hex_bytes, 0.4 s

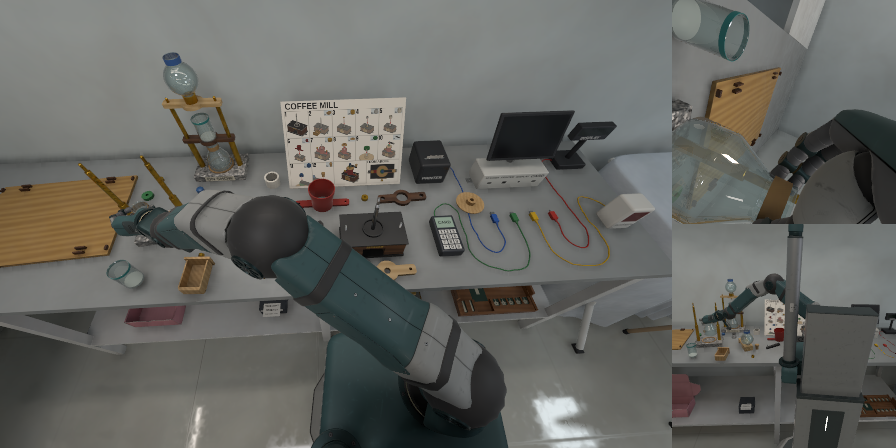R -515 581 432, -35 43 83, -92 0 -38, 34, tips 15 22 124, 22 70 125, 4 70 125. Base. Head 4 56. Camera 789, 0 83 56, 100 0 0

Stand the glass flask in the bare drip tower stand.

8AB8D8B628447F780BCE4800800800800800800800800800800800800800800
